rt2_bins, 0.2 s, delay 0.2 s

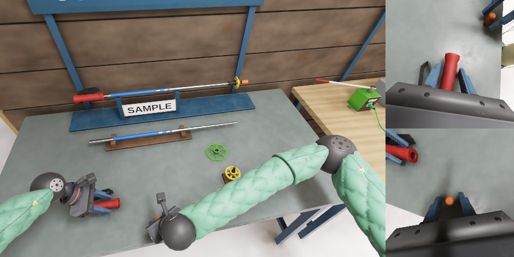R 476 395 23, 41 38 -83, 68 -74 0, 42. L 517 584 24, 14 -55 -82, -97 -25 0, 43. Base. Camera 217 292 783, 67 0 -74, 5 -100 3

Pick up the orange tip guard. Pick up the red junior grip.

0 128 128 128 128 128 130 250 128 128 128 128 128 128 249 128 128 128
